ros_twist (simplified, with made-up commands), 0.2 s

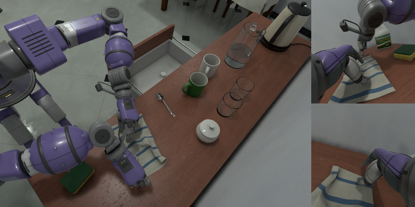R 656 195 877, 26 24 -94, 95 -24 21, 26, tips 14 19 124, 15 77 125, 7 44 74, -10 40 66. L 500 237 882, 34 -42 -84, -88 17 -44, 37, tips 13 -9 124, 15 -77 125, 6 -44 74, -10 -41 65. Camera 728 101 1545, -32 41 -85, 70 71 8

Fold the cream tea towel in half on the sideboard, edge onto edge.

right_twist: {linear: {x: -0.002, y: 0.104, z: 0.009}, angular: {x: 0.00, y: 0.00, z: 0.00}}
right_gripper: {position: 0.027}
right_thumb: {thumb_x: 0.004, thumb_y: -0.002, thumb_z: 0.005}
right_index: {index_x: 0.000, index_y: 0.000, index_z: 0.000}
right_middle: {middle_x: 0.000, middle_y: 0.000, middle_z: 0.000}
right_ring: {ring_x: 0.000, ring_y: 0.000, ring_z: 0.000}
left_twist: {linear: {x: 0.028, y: 0.100, z: 0.012}, angular: {x: 0.00, y: 0.00, z: 0.00}}
left_gripper: {position: 0.030}
left_thumb: {thumb_x: 0.005, thumb_y: -0.030, thumb_z: 0.000}
left_index: {index_x: 0.000, index_y: 0.000, index_z: 0.000}
left_middle: {middle_x: 0.000, middle_y: 0.000, middle_z: 0.000}
left_ring: {ring_x: 0.000, ring_y: 0.000, ring_z: 0.000}
